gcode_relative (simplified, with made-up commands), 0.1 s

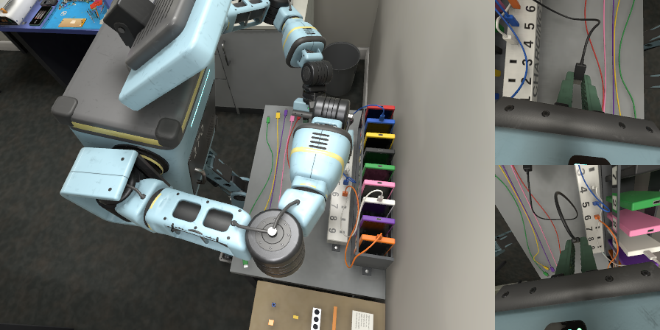R 426 -14 224, 2 -1 -100, 100 2 2, 11. L 358 135 98, -5 -57 -82, -99 16 -5, 14. Base. Camera 425 -454 1025, -23 44 -87, 97 20 -16

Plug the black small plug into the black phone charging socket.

T1 G91 G1 X12.0 Y14.5 Z7.6 A4.0 B0.3 C-0.2 S0.3
T2 G91 G1 X2.5 Y-10.2 Z-1.3 A-2.3 B0.5 C0.8 S0.4
